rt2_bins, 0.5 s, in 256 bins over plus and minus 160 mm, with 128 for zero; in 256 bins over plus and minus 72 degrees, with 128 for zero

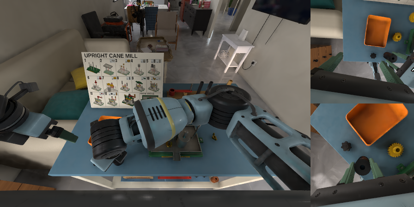R 321 154 66, 13 23 -97, 86 -51 -1, 42. L 342 311 185, 16 -2 -99, -18 -98 -1, 110. Base. Head 0 48. Camera 185 0 509, 67 0 -74, 0 -100 0

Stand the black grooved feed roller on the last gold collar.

0 141 85 187 127 129 75 180 128 128 128 128 128 128 0 128 128 128 128 128
